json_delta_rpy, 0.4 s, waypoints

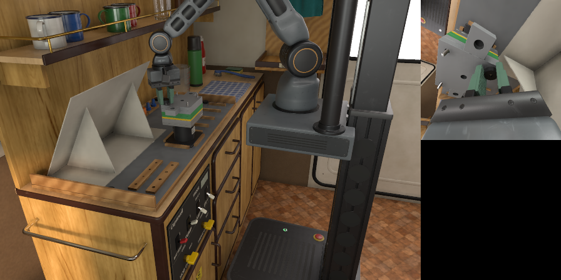R 462 183 977, 1 0 -100, 72 69 0, 23. Base. Camera -80 1121 1341, 34 -83 -44, -93 -37 -2

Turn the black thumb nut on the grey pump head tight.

{"arm": {"position": {"x": -0.7, "y": -0.2, "z": 0.0}, "rotation": {"roll": 0.0, "pitch": 0.0, "yaw": -28.1}, "grip": 0.19}, "base": {"forward": -0.1, "left": 0.0, "turn_left": 0.0}}
